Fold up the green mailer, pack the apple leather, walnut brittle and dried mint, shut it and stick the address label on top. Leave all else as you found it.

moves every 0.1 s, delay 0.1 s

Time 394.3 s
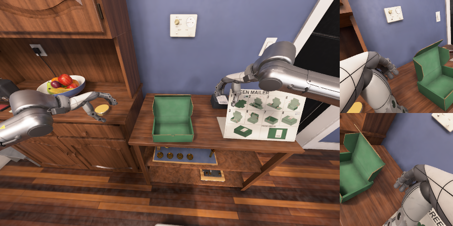C542 R562578365500600500459500591075t511505634i525596635m507596636r488597631e637541276 L428586353547586518472534410075t511495634i525403635m506404636r489403631e344566245

R500477498e491485515 L498478497e505486520
R500482498e491487515 L498482497e505489519
R500488498e491492515 L498488497e506495519
Le505502519
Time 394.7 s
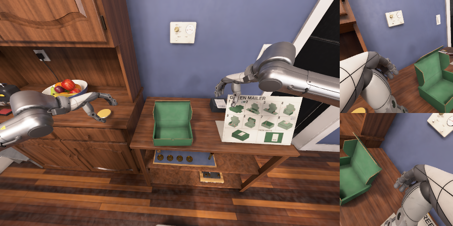C542 R562579364500600500459500591075t511505634i525596635m507596636r488597631e637542276 L428587352547586518472534410075t511495634i525403635m506404636r489403631e344567244

hold
R501501499
hold
hold
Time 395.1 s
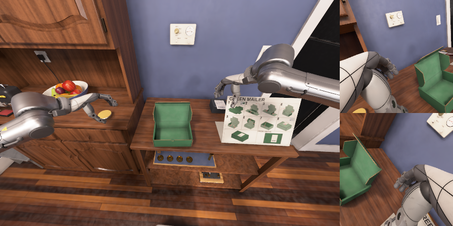C542 R562579364500600500459500591075t511505634i525596635m507596636r488597631e637542276 L427588352547586518472534410075t511495634i525403635m506404636r489403631e344567244

Re491501514
Re491487512
Re491477510
Re490475510
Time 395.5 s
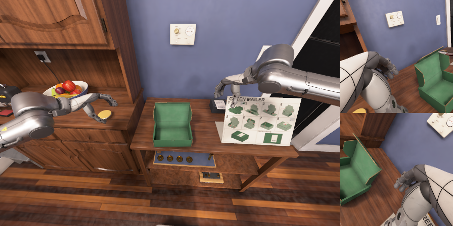C542 R562579364500600500458501591075t511505634i525596635m507596636r488597631e637539275 L427588352547586518472534410075t511495634i525403635m506404636r489403631e344567244

Re488477512
Re487476512
Re486476512
Re485477513
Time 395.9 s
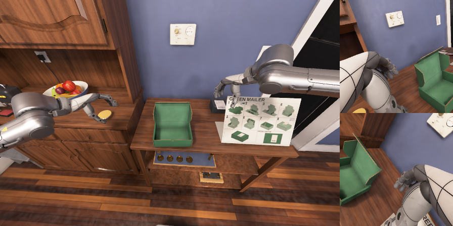C542 R562579364500600500459500591075t511505634i525596635m507596636r488597631e636526273 L428588352547586518472534410075t511495634i525403635m506404636r489403631e344567244

Re484478514
Re483479515
hold
hold
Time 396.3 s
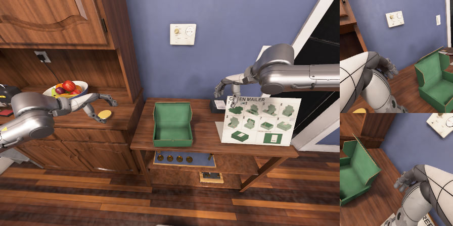C542 R562579364500600500459500591075t511505634i525596635m507596636r488597631e634514271 L428588352547586518472534410075t511495634i525403635m506404636r489403631e344567244

hold
hold
B500497503
B500491508
B499483514
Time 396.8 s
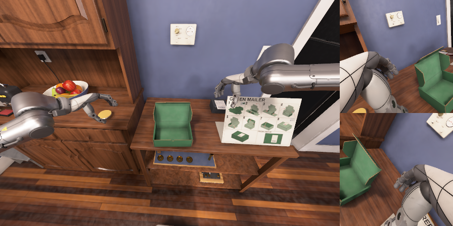C542 R562579364500600500459500591075t511505634i525596635m507596636r488597631e634513271 L428588352548586518472534410075t511495634i525403635m506404636r489403631e344567244

B499475520
B499467526
B499460531
B499454537
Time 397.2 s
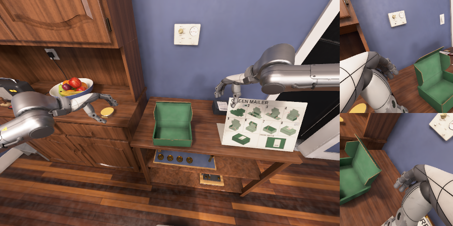C542 R562579364500600500459500591075t511505634i525596635m507596636r488597631e633513270 L428588352548586518472534410075t511495634i525403635m506404636r489403631e343567246

B500448542
B500442547
B500437550
B500433553
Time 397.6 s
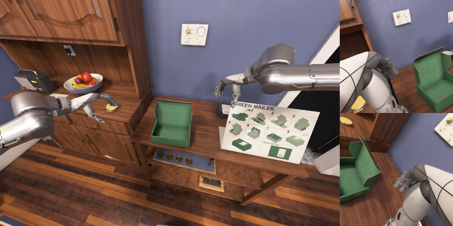C542 R562579365500600500459500591075t511505634i525596635m507596636r488597631e632513269 L428588352548586518472534410075t511495634i525403635m506404636r489403631e342567247

B500430556
B500427559
B501426560
B501425560
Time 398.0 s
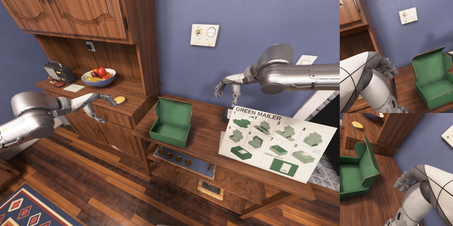C542 R562579365500600500459500591075t511505634i525596635m507596636r488597631e631513269 L428588353548586518472534410075t511495634i525403635m506404636r489403631e341567248

B501424561
B500425561
B500427559
B500429557
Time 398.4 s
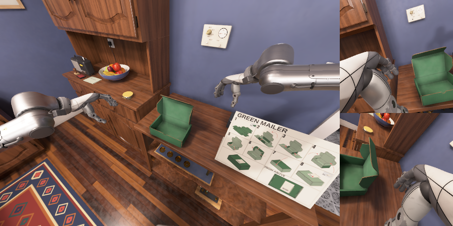C542 R562579365500600500459500591075t511505634i525596635m507596636r488597631e633513272 L427588353547586518472534410075t511495634i525403635m506404636r489403631e344567244

B500431555
B500435552
B500440548
B500446544
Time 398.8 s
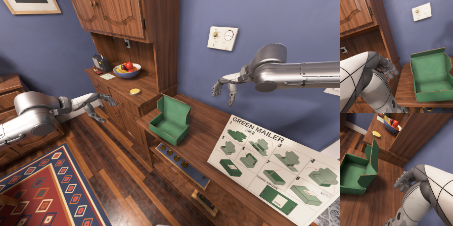C541 R559579369499600500459500591075t511505634i525596635m507596636r488597631e627514280 L424587356547586519472535410075t511495634i525403635m506404636r489403631e339567250

L496500496 B500451540
B499458534
B499464528
B499472522
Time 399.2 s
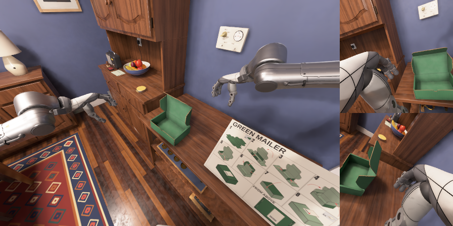C541 R559579368500600500459500591075t511505634i525596635m507596636r488597631e628513279 L425587356547586518472534410075t511495634i525403635m506404636r489403631e340567249

B499479517
B499487511
B500494505
hold
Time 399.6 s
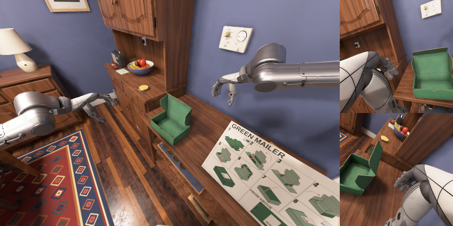C541 R558579368500600500459500591075t511505634i525596635m507596636r488597631e627513279 L424588356547586518472534410075t511495634i525403635m506404636r489403631e340567248

hold
hold
hold
hold
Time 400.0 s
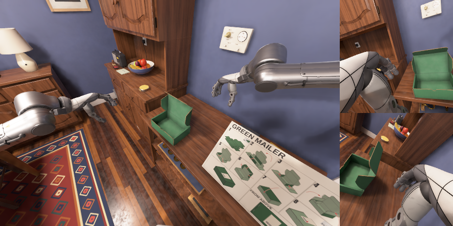C541 R559579368500600500459500591075t511505634i525596635m507596636r488597631e628513278 L425588356547586518472534410075t511495634i525403635m506404636r489403631e341567249

hold
hold
hold
R520504495500496500500 L497500498
R542508492500492500500
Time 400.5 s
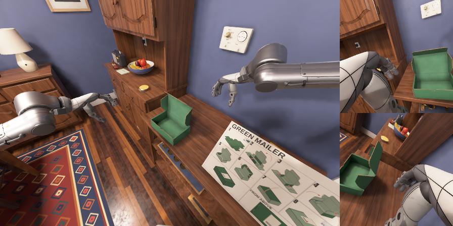C541 R559579368500600500459500591075t511505634i525596635m507596636r488597631e628513278 L425588356547586518472534410075t511495634i525403635m506404636r489403631e341567249

R554510489500491500500 L499500497
R553510489500491500500
R549513487500490500500
R546517484500490500500e510509483
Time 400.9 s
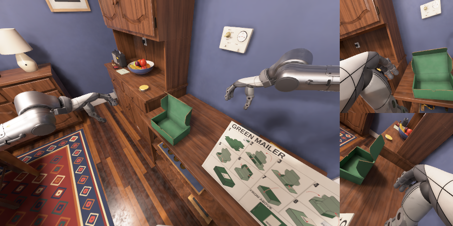C541 R576582365500600500449500586075t511505634i525596635m507596636r488597631e635516266 L425587356547586518472534410075t511495634i525403635m506404636r489403631e341567249

R543521479500491499500
R540524476500491499500
R537529472499490499500
R533531470499490499500
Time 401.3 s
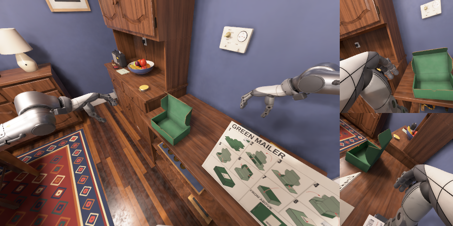C541 R598591357500600501437499577075t511505634i525596635m507596636r488597631e641519255 L425587356547586518472534410075t511495634i525403635m506404636r489403631e341567249

R530532469500490499500
R528533469500491500500
R527535469499491500500
R525538470499490499500
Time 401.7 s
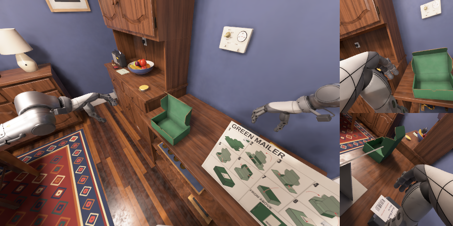C541 R610603347500600501427499569075t511505634i525596635m507596636r488597631e644523246 L425587356547586518472534410075t511495634i525403635m506404636r489403631e340567249

R522541473500490499500
R519544476500491499500e501517516
R514547481499493499500e500519522
R509546486499496499500e500523525
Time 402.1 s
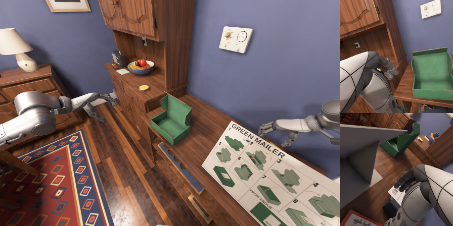C541 R621621334500600501418499557075t511505634i525596635m507596636r488597631e645527244 L425587356547586518472534410075t511495634i525403635m506404636r489403631e340567249

R504531492e500520521
R500512496e499512516
L496501497
hold
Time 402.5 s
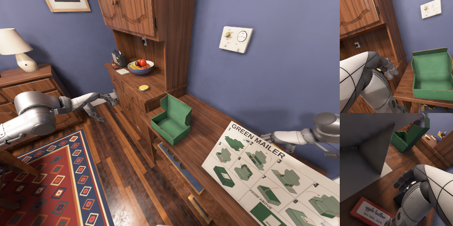C541 R624635331500600500416500554075t511505634i525596635m507596636r488597631e645531247 L425587356547586518472534410075t511495634i525403635m506404636r489403631e340567249

hold
hold
R498499500
hold
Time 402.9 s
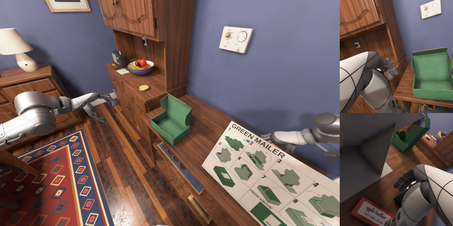C541 R624634331500600500416500554075t511505634i525596635m507596636r488597631e645531247 L425587356547586518472534410075t511495634i525403635m506404636r489403631e340567249

hold
R498499499
hold
hold
R500518494
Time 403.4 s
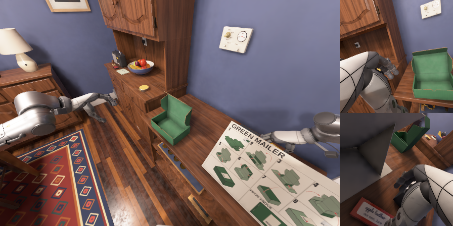C541 R624634331500600500416500554075t511505634i525596635m507596636r488597631e645531247 L425587356547586518472534410075t511495634i525403635m506404636r489403631e340567249

R502536490
R502547489
R502546493
R499540496
